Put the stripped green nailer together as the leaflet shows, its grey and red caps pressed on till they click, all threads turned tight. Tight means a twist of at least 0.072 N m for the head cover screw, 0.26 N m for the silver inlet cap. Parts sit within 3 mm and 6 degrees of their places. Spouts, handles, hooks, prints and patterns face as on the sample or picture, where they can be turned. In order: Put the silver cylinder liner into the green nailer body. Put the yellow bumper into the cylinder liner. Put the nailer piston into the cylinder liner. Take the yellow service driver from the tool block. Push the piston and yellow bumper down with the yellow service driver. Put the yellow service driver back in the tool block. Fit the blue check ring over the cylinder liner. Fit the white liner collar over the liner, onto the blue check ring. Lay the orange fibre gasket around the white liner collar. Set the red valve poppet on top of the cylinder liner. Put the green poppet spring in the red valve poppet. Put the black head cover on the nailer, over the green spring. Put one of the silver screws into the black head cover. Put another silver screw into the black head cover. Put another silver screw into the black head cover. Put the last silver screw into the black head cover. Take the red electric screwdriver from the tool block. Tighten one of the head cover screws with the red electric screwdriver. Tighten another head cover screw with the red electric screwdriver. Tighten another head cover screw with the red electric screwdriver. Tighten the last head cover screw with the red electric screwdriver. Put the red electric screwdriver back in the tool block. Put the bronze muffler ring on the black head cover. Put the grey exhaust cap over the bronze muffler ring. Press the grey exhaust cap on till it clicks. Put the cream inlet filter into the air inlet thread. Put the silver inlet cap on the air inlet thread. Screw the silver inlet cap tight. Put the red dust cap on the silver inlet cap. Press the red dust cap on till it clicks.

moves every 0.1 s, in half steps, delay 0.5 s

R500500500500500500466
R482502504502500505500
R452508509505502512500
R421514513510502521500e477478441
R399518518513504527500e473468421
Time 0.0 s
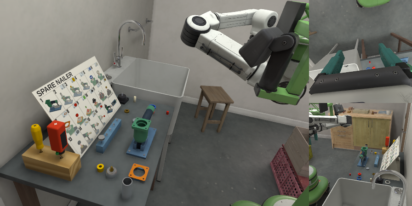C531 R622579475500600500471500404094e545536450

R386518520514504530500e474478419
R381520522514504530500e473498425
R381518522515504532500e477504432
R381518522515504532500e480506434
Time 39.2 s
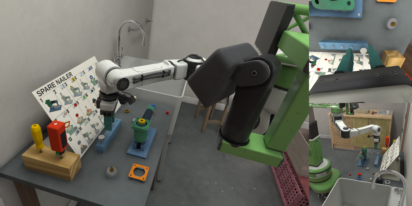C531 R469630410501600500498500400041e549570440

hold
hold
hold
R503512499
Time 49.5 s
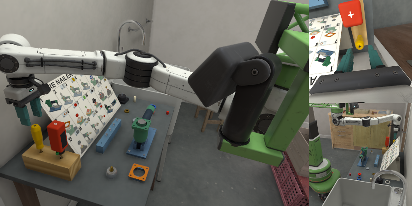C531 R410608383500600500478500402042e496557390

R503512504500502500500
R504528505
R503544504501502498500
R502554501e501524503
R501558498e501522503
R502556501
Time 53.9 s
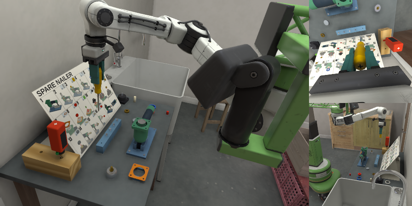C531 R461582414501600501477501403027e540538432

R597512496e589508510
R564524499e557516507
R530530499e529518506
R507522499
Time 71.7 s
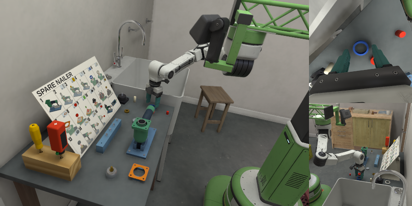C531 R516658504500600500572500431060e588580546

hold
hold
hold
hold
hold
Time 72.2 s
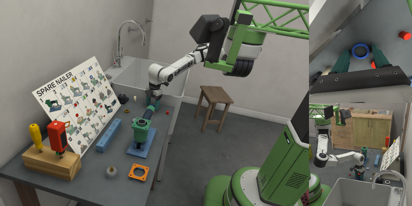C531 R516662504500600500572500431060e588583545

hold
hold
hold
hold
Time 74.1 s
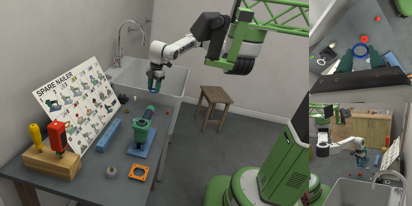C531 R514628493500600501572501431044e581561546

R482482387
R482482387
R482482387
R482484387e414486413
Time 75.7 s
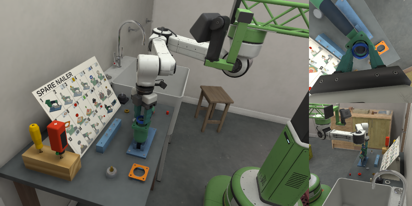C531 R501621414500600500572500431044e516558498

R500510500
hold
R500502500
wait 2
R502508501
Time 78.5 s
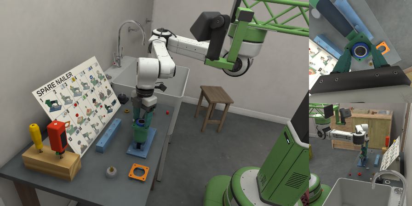C531 R501623414500600500572500431054e516559498

hold
hold
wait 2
R501508498
R501518498
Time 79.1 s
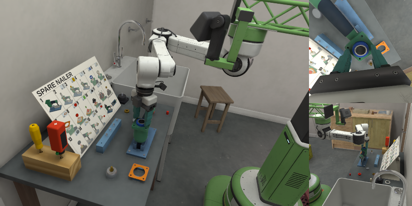C531 R501623414500600500572500431050e516559498

R500522500
R500526500
R500528500
hold
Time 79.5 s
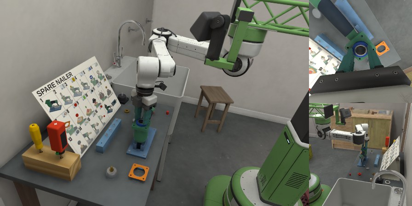C531 R501623414500600500572500431037e516559498

hold
hold
R500532500
R500536500
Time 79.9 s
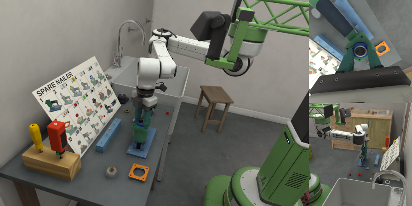C531 R501624414499600500572501431037e516560498

R500538500
hold
hold
R500526500
R502516501
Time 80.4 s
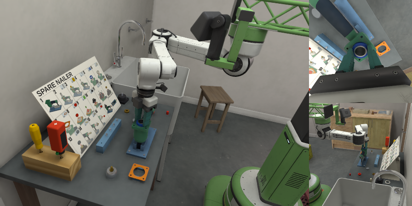C531 R501624414498600500572502431037e516560498

R505514498
R510514498
hold
R510514498
hold
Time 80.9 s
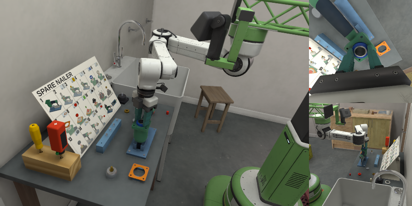C531 R501624414498600501572502431037e516560498

hold
R507522499e499508497
R504532500e498514499
R500540500
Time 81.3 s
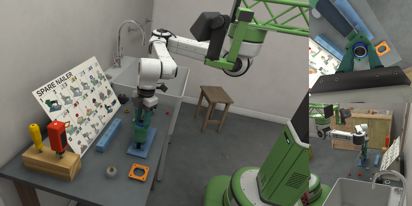C531 R502624414498600500572502430038e516560498

R499548502
hold
R498502499500500500500
hold
hold
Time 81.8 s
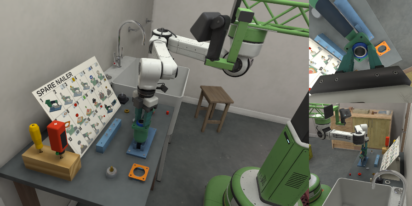C531 R502624414497600500572502430038e516560498

hold
hold
R502500501498508499518
R502498501495516502500
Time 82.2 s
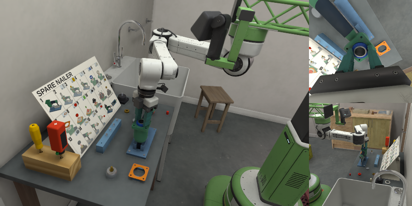C531 R501624414496600501572503430038e516559498

R503496504494524503500
R503496504493528505500
R503498504493526505500
R502498501494520503500
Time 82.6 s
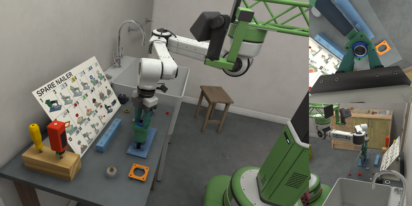C531 R501624413496600500572503430037e516560498

R502500501496512500500
hold
R500510500
R498516499e500502500
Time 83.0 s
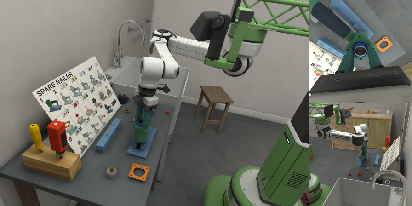C531 R501623414494600497560501420043e517561501

R498514499502500501478
hold
hold
hold
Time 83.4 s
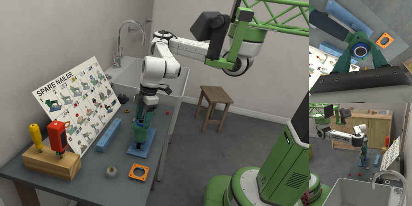C531 R502623414492600494552499414055e518563503

hold
hold
hold
hold
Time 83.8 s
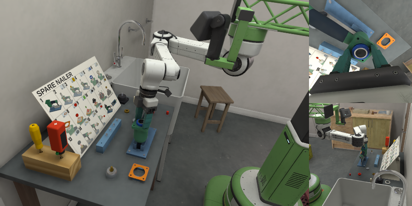C531 R501626414492600495552500414052e518563502

R500500500503500495500
R500496500506500489500
R500494500506500488500
R500494500506500489500
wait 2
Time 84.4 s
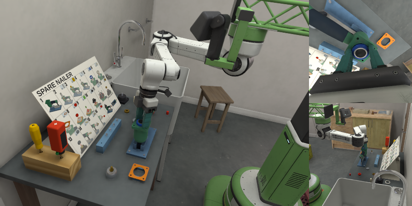C531 R502626414492600495552500414045e518563502

hold
R502496501504500497500
R502496501505500494500
R502496501505500494500
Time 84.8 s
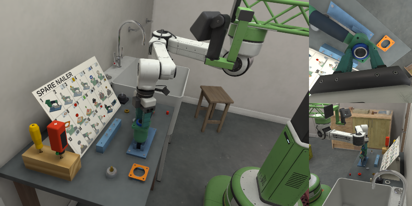C531 R502625414499600499552499414045e516561499

R502498501505500496500
R502502501502500496500
R502508501
hold
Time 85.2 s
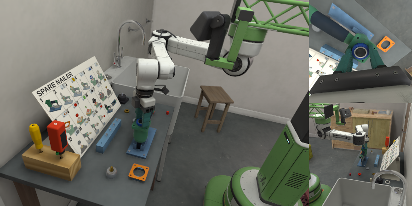C531 R502625414501600500552500414045e516561499

hold
hold
R502504501
R504502502
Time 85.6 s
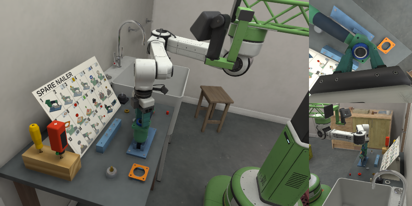C531 R502625414505600503552500414045e515560497

R504500500
R504498500
R504500500
R504502502
R502504501
R502506501
hold
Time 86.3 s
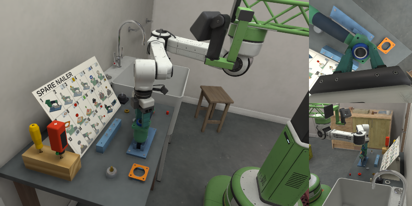C531 R502625414505600503552500414045e515560497

hold
hold
R502506501
R502508501
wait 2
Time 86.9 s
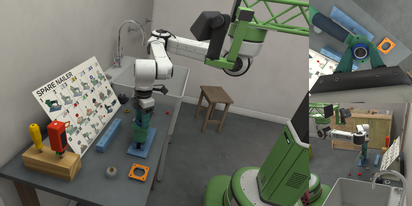C531 R502625414505600503552500414045e515561497

hold
R502502501
R502500501501500498510
hold
R502498501
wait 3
R501490498
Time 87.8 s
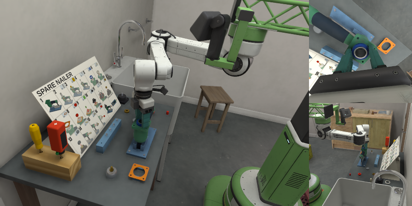C531 R502625414505600503552500414045e515561497

R501478503
R495454513498500504500
R487438529e518456530
R475444557497500505500e532462550
R464462583497500505500
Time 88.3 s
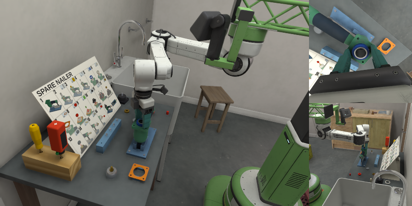C531 R502625414506600503552500414055e515561497

R460484599497500505500
R458500602497500505500
R457508601497500505500
R456510603497500505500e556510561
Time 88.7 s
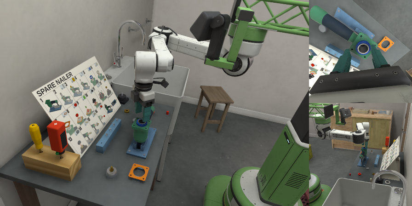C531 R501617417504600502552500414055e517555500

R457510601497500505500
R458510602497500505500
R457510601497500505500
R456508603497500505500
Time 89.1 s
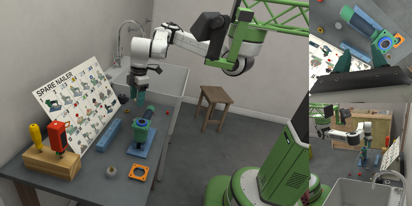C531 R493612436500600500552500414055e527554515

R457508601497500505500e541510530
R457508601497500505500e536508526
R458510602e530510520
R458512602498500504500e524512515
